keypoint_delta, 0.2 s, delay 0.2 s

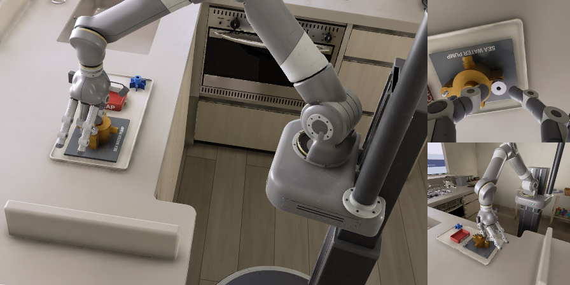R -218 1048 1231, 0 100 0, -32 0 -95, 30, tips 0 -27 175, 30 121 160, 0 26 178, -30 123 159. Camera 1150, 7 66 75, 99 -11 0

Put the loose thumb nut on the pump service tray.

R500504500535500473466499526t500500500i500504497m500500500r500501499
